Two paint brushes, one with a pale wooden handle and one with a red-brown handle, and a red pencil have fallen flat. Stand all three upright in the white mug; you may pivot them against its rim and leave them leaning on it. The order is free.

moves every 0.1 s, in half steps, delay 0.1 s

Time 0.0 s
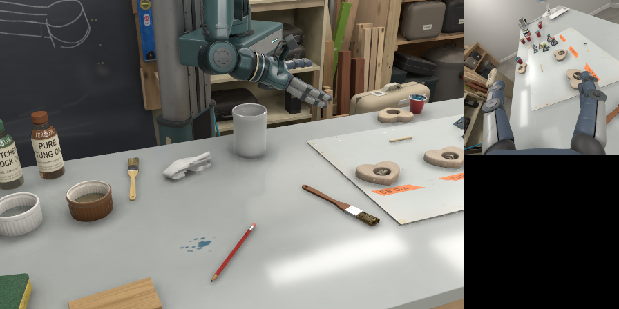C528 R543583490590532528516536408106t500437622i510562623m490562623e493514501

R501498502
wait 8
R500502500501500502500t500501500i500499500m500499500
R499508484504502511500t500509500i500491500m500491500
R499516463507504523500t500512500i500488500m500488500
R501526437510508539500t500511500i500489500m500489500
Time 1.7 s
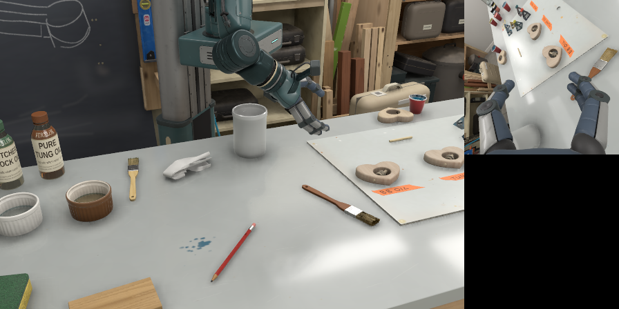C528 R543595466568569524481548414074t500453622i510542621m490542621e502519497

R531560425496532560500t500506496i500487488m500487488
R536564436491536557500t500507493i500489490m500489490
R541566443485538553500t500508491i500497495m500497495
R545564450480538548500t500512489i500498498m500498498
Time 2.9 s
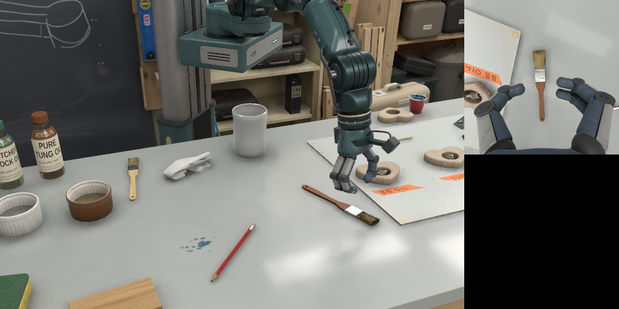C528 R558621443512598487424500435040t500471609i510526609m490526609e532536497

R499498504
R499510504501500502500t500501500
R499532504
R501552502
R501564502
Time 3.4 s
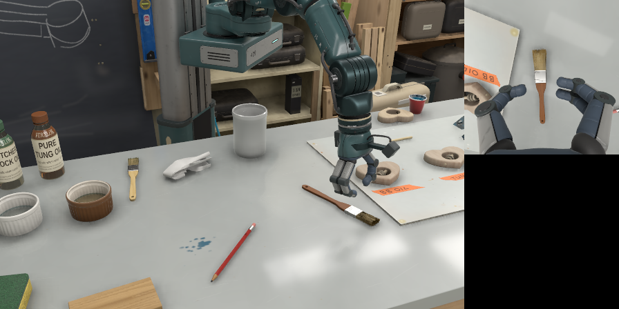C528 R558626443511599487424500435039t500472608i510526609m490526609e533542496

R501560504
R499544504
R499526503
hold
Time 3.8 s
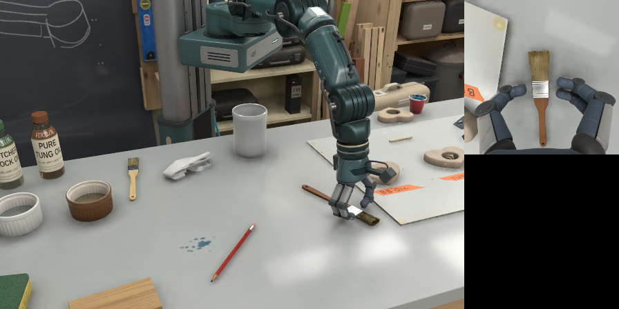C528 R558638443511599487424500435039t500472608i510526609m490526608e534550495

hold
Rt500504500i500496500m500497502
Rt500505500i500495500m500496502
R499504504500502500500i500495500
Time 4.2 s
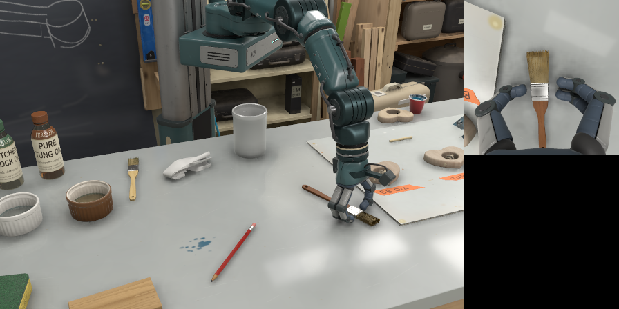C528 R558638443511599487424499435035t500475608i510524609m490524607e534551495

Rt500503500i500495500m500496502
Rt500502500i500495500m500496502
R499504504t500502500i500495500
Rt500503500i500495500m500496502
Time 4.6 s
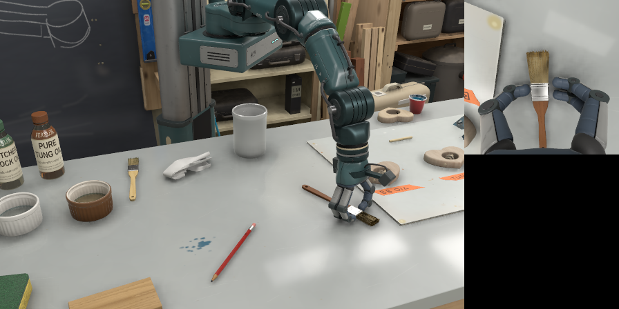C528 R558638443510599486424499436028t500478608i510519609m490520607e534551495

Ri500495500
Ri500495500m500497502
Rt500498501i500500499m500497502
Ri500501499m500496501
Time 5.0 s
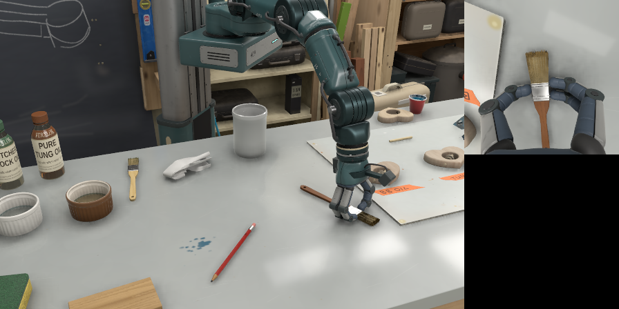C528 R558638443510599486424499436023t500479608i510516610m490517608e534551495

Rt500501500i500498499m500501501
Rt500504499i500495499m500501501
Ri500495499m500501501
Rm500499501
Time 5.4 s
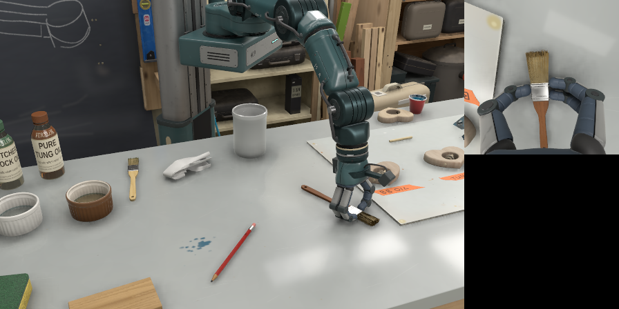C528 R558638443510599486423499436022t500480607i510515609m490517607e534551495

hold
hold
R499490503
R497478503500498500500
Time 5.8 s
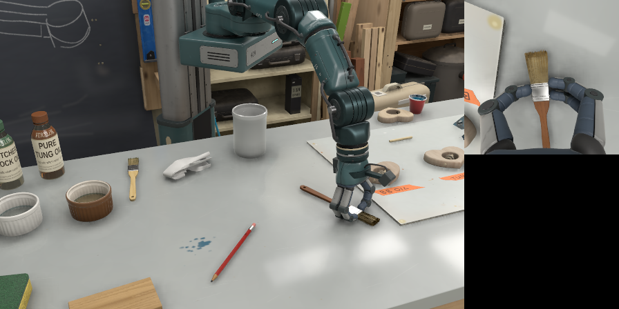C528 R558638443510599487424499436022t500480608i510515610m490517608e534550495

R497464503
R496452506
R492432513508494491500
R485412524517488480500t500502500
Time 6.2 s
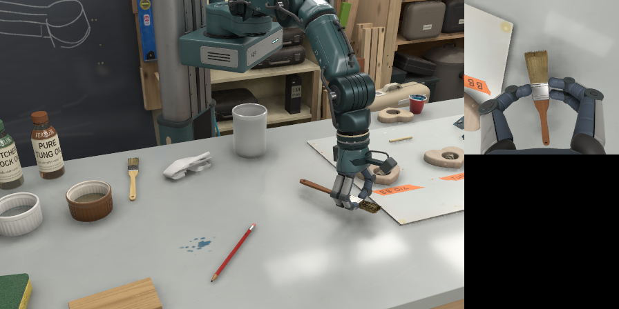C528 R558627444513599489425502434022t500480608i510515610m490517609e532540496

R472402536523482467500
R463400548530476455500t500503499
R461400555529472447500t500505498i500495498m500497499
R459402557526472443500
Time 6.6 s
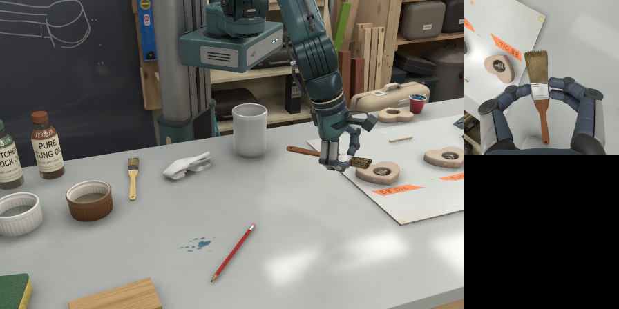C528 R551606453542590511443536426022t500480608i510515610m490516609e517526496

R454408567517472442500
R452416578508472441500t500504499
R446424589497474438500
R442434594489478439500
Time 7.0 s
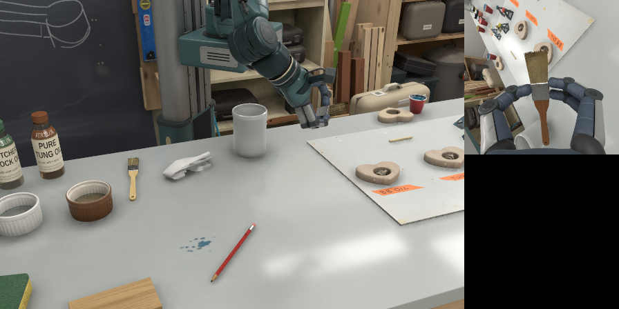C528 R542588469572564527479557420021t500480608i510515610m490516609e501516500

R442444600479482440500
R440450603473486441500
R441458605467490443500
R441464605464494446500
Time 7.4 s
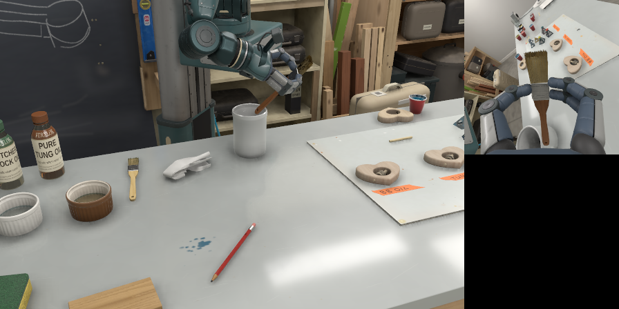C528 R530577491591534525509541409021t500480609i510515610m490516609e486508507

R446468599463498451500
R451472589467500456500
R465480568475500468500
R479486545483500478500
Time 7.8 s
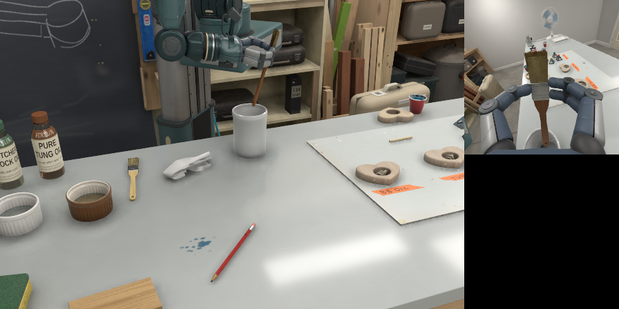C528 R519570509598510519517514402021t500480609i510515610m490516609e471509511

R490492522
R498498507497498497500t500503499i500497499m500499499
hold
hold
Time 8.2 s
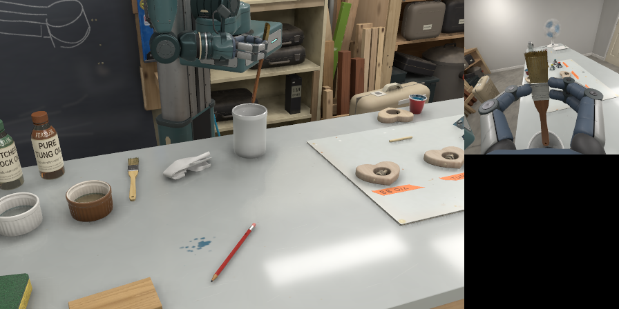C528 R518569512598506519518508402022t500480609i510515610m490516608e468509511

hold
hold
R503500503
hold
R503500503
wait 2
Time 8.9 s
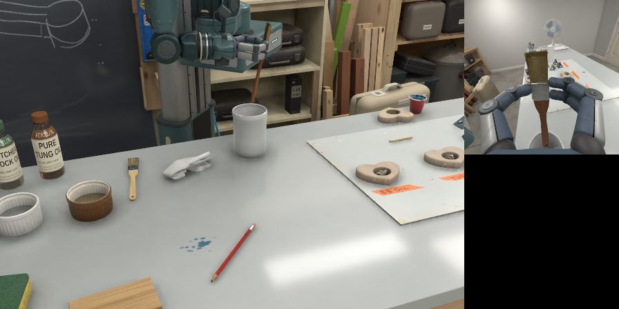C528 R518569512598506519518509402022t500480609i510515610m490516608e468509511

R503520501506500504500
R502542499509500510500
R502562499509500508500
R502576499504502505500
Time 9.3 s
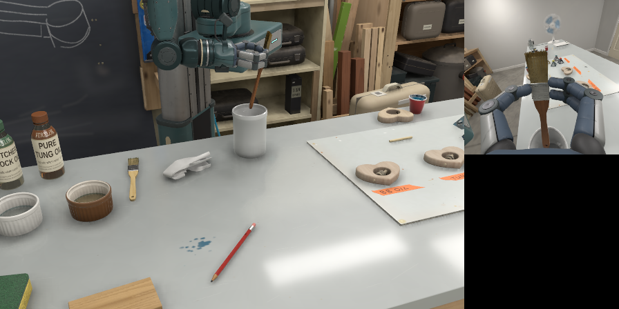C528 R518578512598509519518514403022t500480609i510515610m490516608e466515506

R503580501
R501578504501500502500t500504498i500496499m500498499
R501572504
R503560501t500505498m500497499
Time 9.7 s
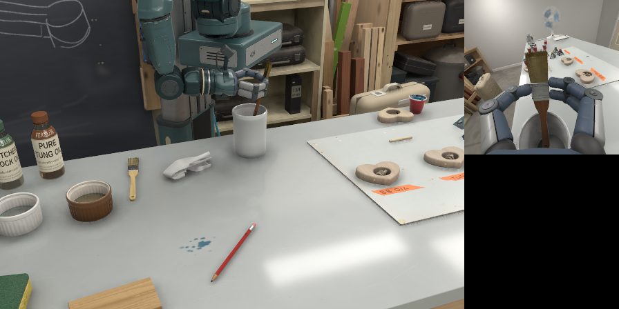C528 R518595512598509519517516403022t500480608i510515610m490516608e462532499

R503544501
R501532502t500504498m500498499
R501516502t500503499
hold
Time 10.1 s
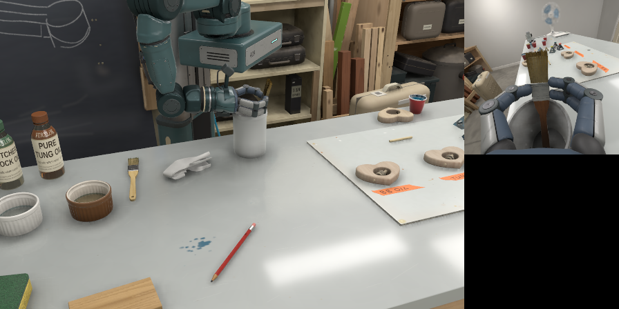C528 R518602512598509519517516403021t500480608i510515610m490516608e461539497

hold
Rm500498500
Rt500502499i500498499m500499500
Rt500500499i500499500m500499500
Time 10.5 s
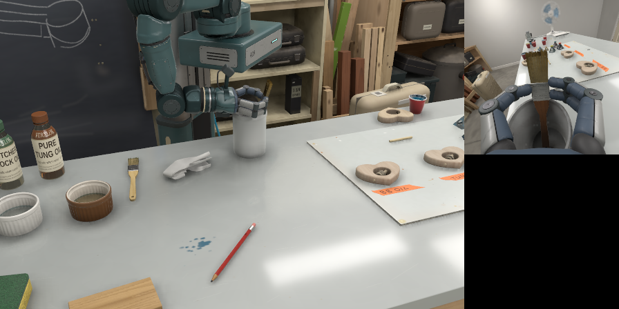C528 R518602512598510519517516403022t500480609i510515610m490516608e461539497

Rt500498500i500502500m500501500
Rt500497500i500503500m500503500
Rt500496500i500505500m500505500
Rt500493500i500511499m500509500
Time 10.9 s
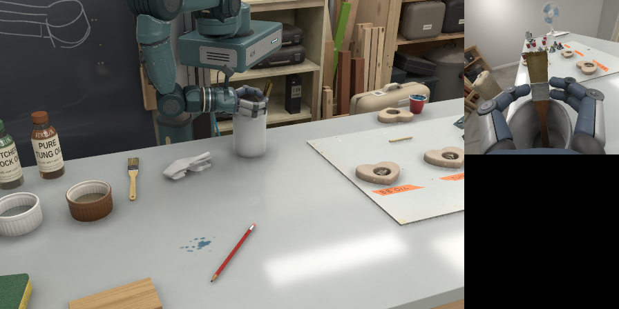C528 R518602512598510519517516403027t500477608i510518610m490519609e461539497

R502500499t500495500i500509499m500507500
Rt500497500
hold
hold
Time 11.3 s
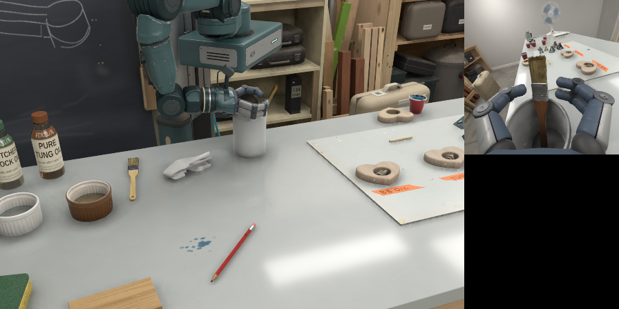C528 R518602512598510519517516403040t500472608i510526610m490525609e461539497

Rt500501500
Rm500501501
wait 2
R492494501
R473486496
R449478493495498504500
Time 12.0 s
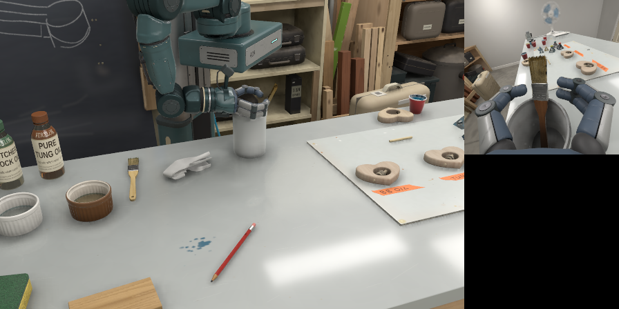C528 R517601511598510519517516403039t500473608i510527610m490526610e459537498

R425472490488496508500
R417478491476490516500
R427492494462480527500
R438504497453474532500
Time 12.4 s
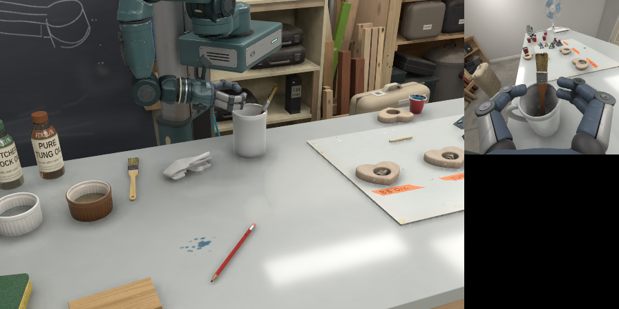C528 R500597510595522522522504402039t500473608i510527610m490526610e453526506

R442510495452470532500
R439512494453466532500
R439512492455462531500
R438514490455462531500
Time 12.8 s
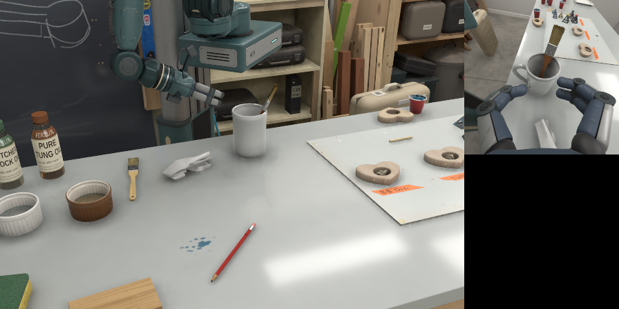C528 R486600509579553530546479414039t500473608i510527610m490526610e456516511

R435516487455462529500
R433518486457460529500
R431522482459458530500
R433526480460458532500
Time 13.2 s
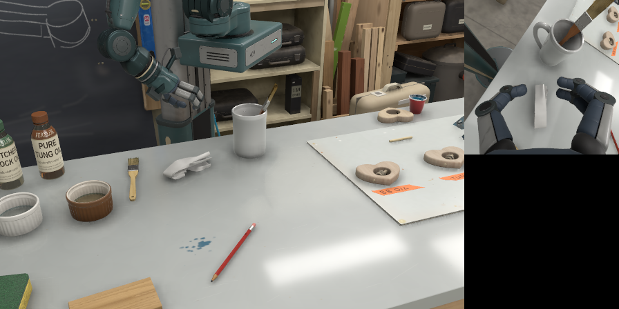C528 R468605505552581527578468446039t500473608i510527610m490526610e458511515

R431532476460456532500
R431536476464454531500
R431540474466454532500
R433542473467456534500
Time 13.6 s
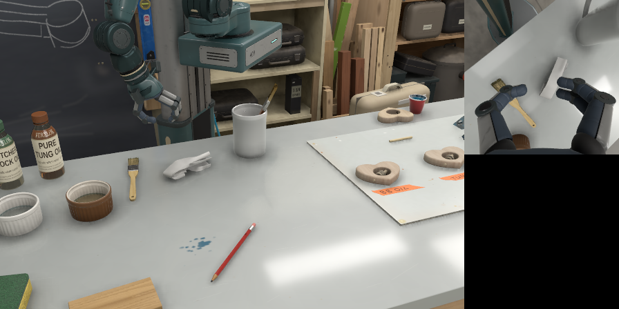C528 R454612500528595517595476479039t500473608i510527610m490526610e458510515

R435542475470456533500
R447536477478464528500
R463526482484474522500
R481514492490484514500
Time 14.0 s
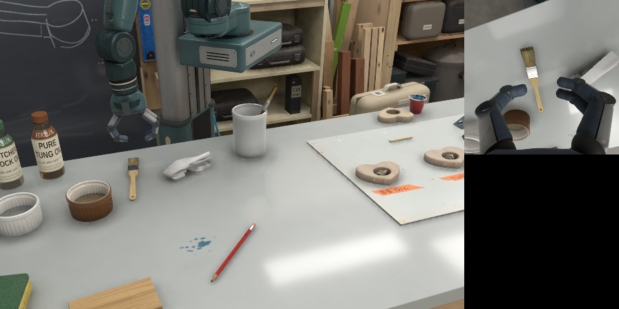C528 R440620494504600502599496512039t500473608i510527610m490526610e455513514

hold
R503500501
hold
hold
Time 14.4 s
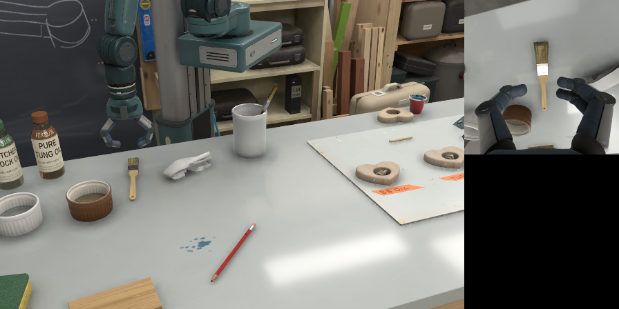C528 R438622493499600499599501516039t500473608i510527610m490526610e455513514

hold
R503522503
R504544505502500499500
R504560505
R503564503
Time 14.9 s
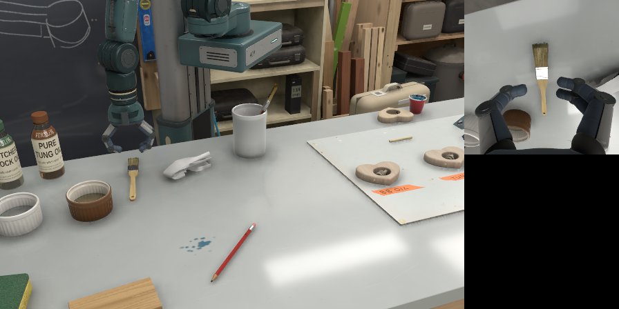C528 R438628494500600500599500516039t500473608i510527610m490526610e452520510

R503552503
R503536501
R503518501
R503506501
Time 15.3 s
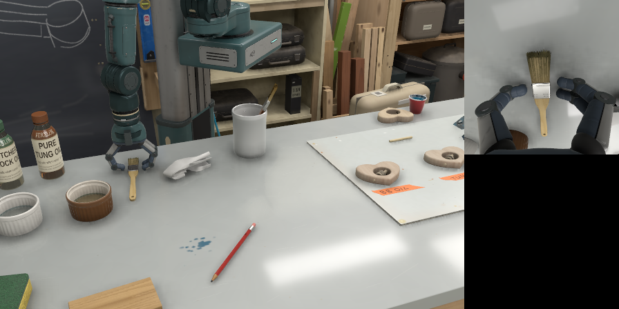C528 R438638494500600500599500516039t500473608i510526609m490526609e450526507

Ri500500501
hold
Rt500504500i500496501m500496501
hold
hold
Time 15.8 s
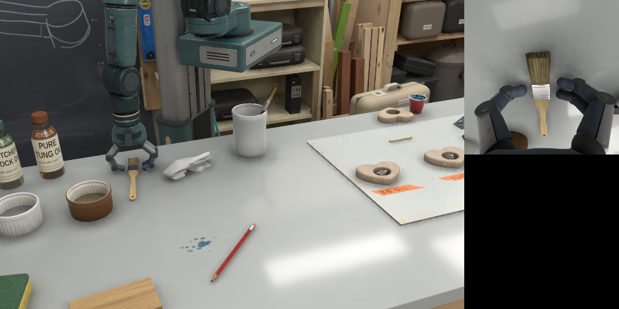C528 R438638494500600500599500516037t500474608i510525608m490525608e450527507

Rt500503501i500496501m500496501
Ri500496501m500496501
Ri500496501m500496501
Rt500497501i500496501m500496501
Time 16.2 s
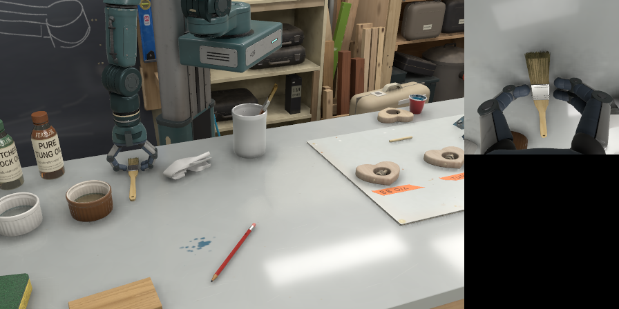C528 R438638494500600500599500516029t500478608i510521608m490521608e450527507

Ri500496501m500496501
Ri500496501m500496501
Rt500497501i500496501m500496501
Ri500496501m500496501
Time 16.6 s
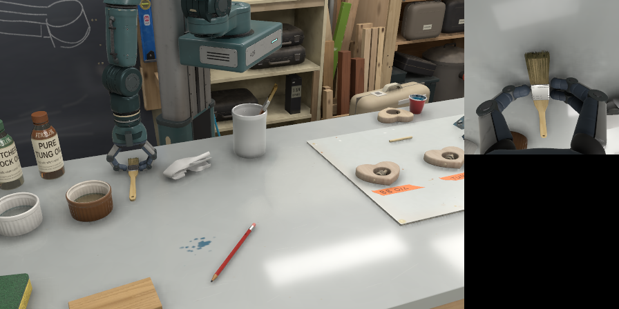C528 R439638494500600500599500516026t500476607i510517608m490517608e450527507

Ri500496501m500496501
Ri500496501m500496501
Ri500496501m500496501
Ri500496501m500501501
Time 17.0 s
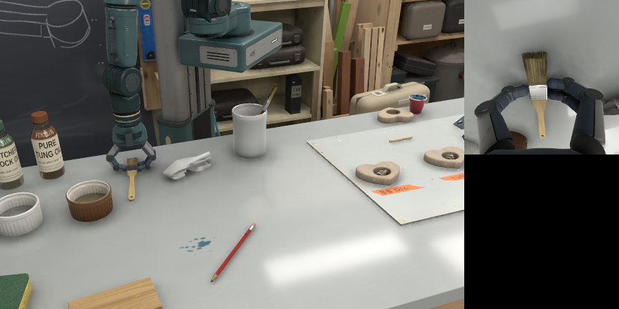C528 R439638494500600500599500516023t500475607i510513608m490513608e450527507

Rt500505500i500501500m500500501
Rt500507500i500500499m500499500
hold
Rt500506499i500497499m500497499
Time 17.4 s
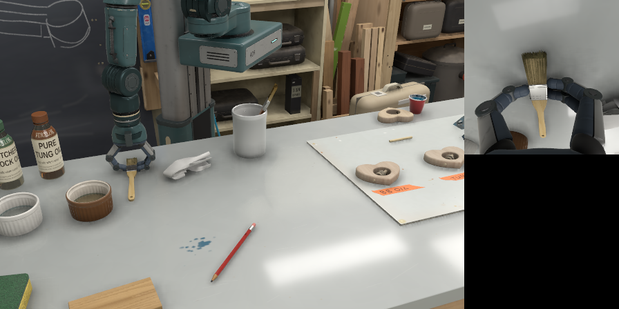C528 R438638494500600500599500516022t500478607i510514608m490514608e450527507

hold
hold
R503492501
R503480503
R505466503
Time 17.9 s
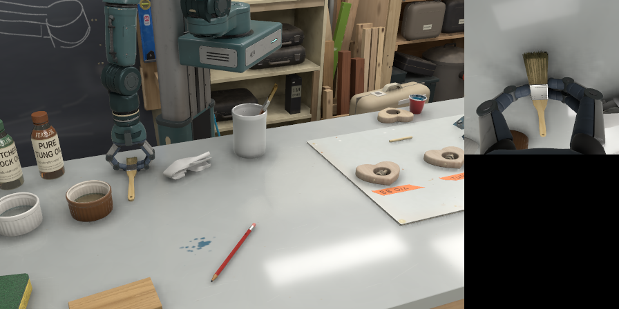C528 R438637494500600500599500516021t500478608i510514609m490514609e450525508

R507456502502502499500
R517438507505508490500
R533422512510514480500
R553416521517522469500
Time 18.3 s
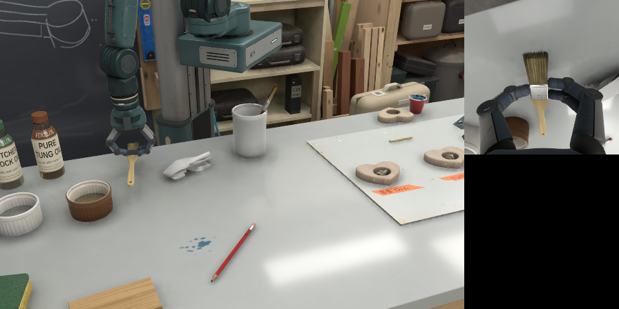C528 R442623496507600504599492511021t500478608i510514609m490514609e454515513

R570418528525530460500
R579420529532536456500
R581424529535536457500
R579426525538536461500
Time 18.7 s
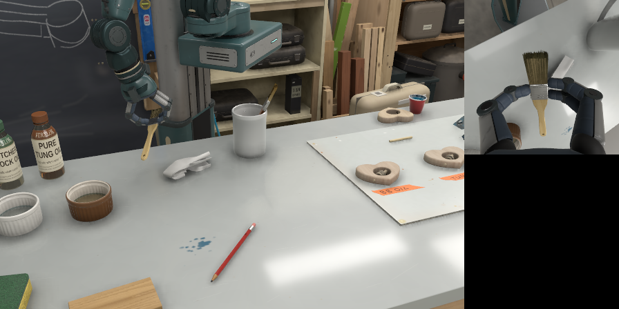C528 R458606502539590518592464482021t500478608i510514609m490514609e458508518

R576430520540538462500
R574434514542540468500
R572440509546540473500
R571444505547540477500
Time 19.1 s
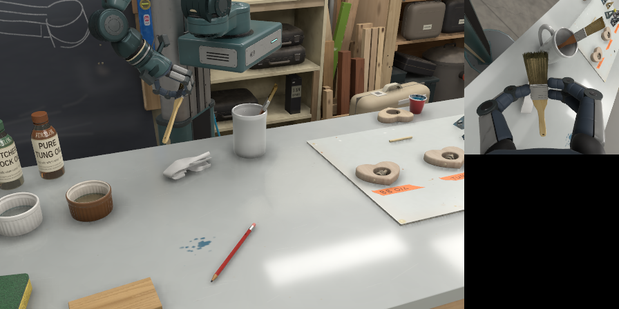C528 R474591505565570528571456444021t500478608i510514609m490514609e460507518

R568448501548538480500
R572452502548536480500
R578454502550536478500
R586456506549534476500
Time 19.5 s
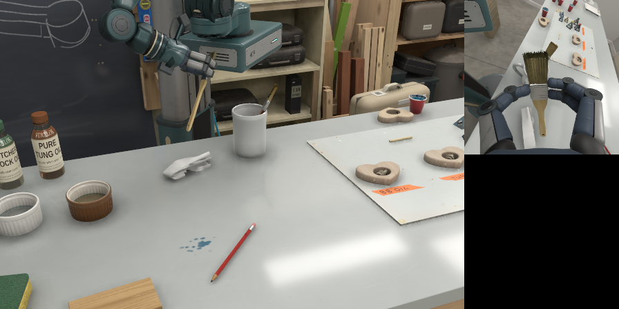C528 R490580505583548529545474415021t500478608i510514609m490514609e464506517

R592458511548532474500
R595462514544528473500
R588468514538522473500
R569478512529514478500
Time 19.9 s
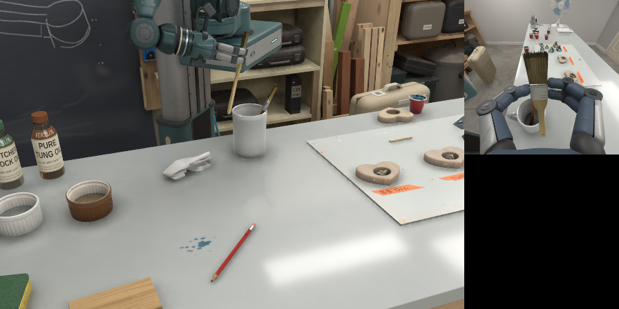C528 R510571507595522522523498403021t500478608i510514609m490514609e470506515

R545486509519510486500
R523492505508506493500
hold
hold
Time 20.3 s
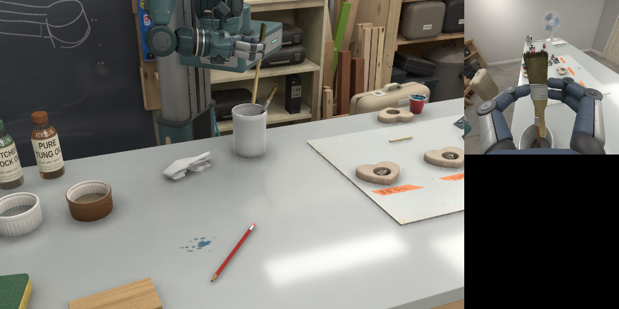C528 R516569508597513519518505402021t500478608i510514609m490514609e471507514

hold
R501520502501498497500
R501544502
R501562502
R501574502
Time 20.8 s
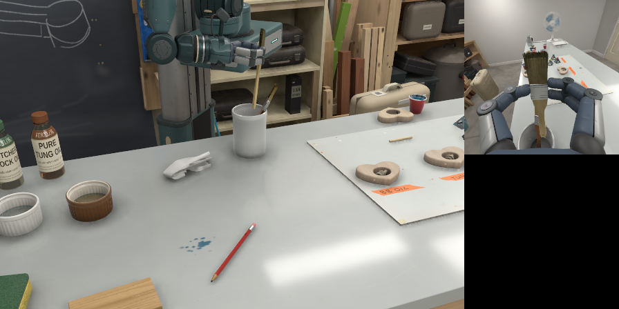C528 R516575508597512520519506402021t500478608i510514609m490514609e468514507

R503578501
R503578501
R503570501
R501560502
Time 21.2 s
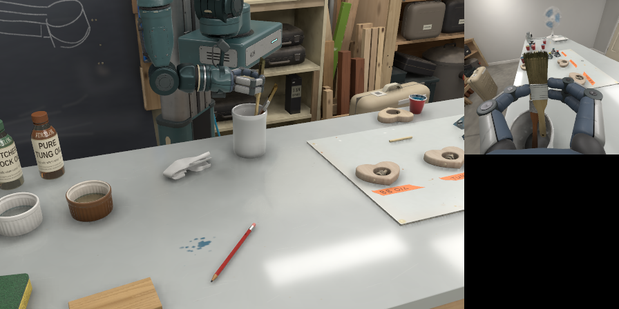C528 R516592508597511520519506402021t500478608i510514609m490514609e463530500

R501544504
R503530503
R503514501
hold
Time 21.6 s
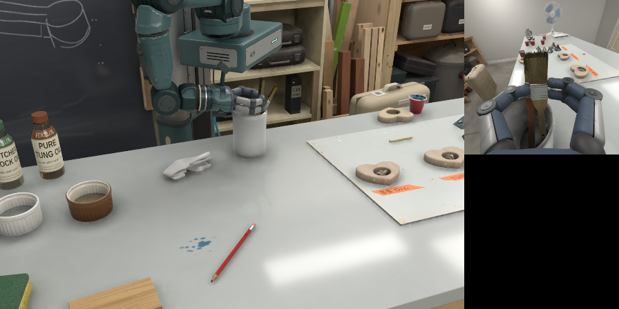C528 R516601508597512520519505402021t500478608i510514609m490514609e462537498

hold
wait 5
Rt500502499i500498499m500498499
R502498499t500499500i500499500m500499500
Rt500498500i500502500m500502500
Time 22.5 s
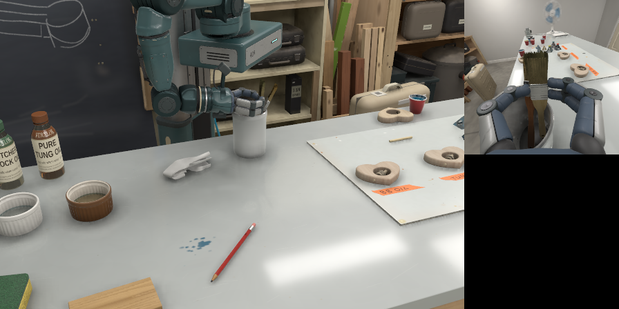C528 R516601507597512520519506402023t500477608i510514609m490514609e462536498

Rt500497500i500503500m500503500
Rt500497500i500505500m500505500
Rt500495500i500509500m500509500
Rt500498500
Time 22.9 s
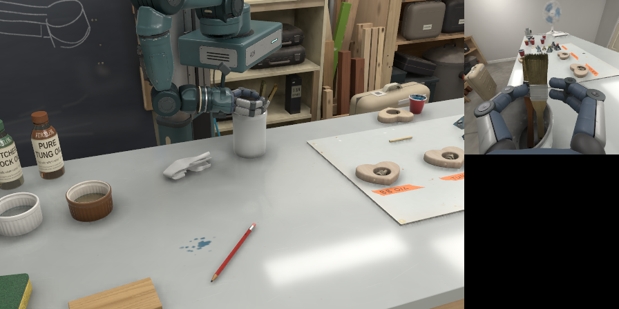C528 R516601507597512520519506402030t500474608i510518609m490518609e462536498

Rt500501500
Rt500502500
hold
hold
hold
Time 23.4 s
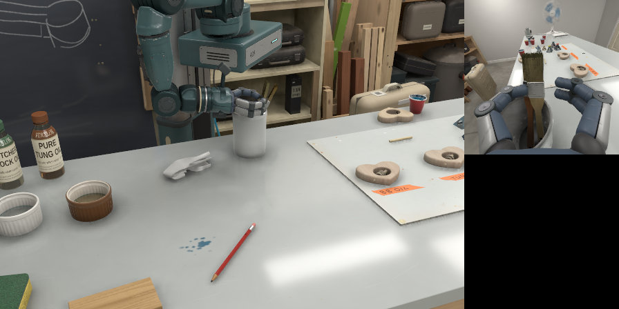C528 R516601507597512520519506402035t500475608i510524609m490524609e462536498

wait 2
R492496501
R473488496
R453478484505500503500
R435474468513502508500
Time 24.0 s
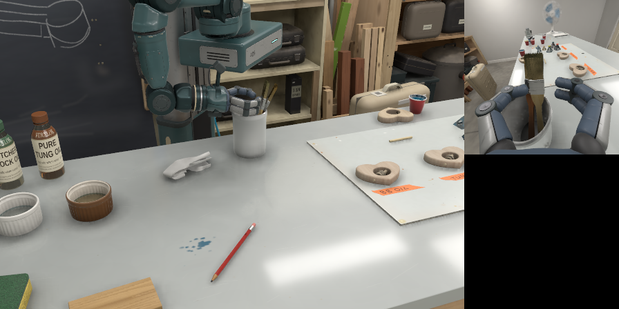C528 R508597505597513520519509402035t500475608i510524609m490524609e459534500

R442482451527506519500
R468498433541510529500
R490510421549516535500
R499516418551518536500
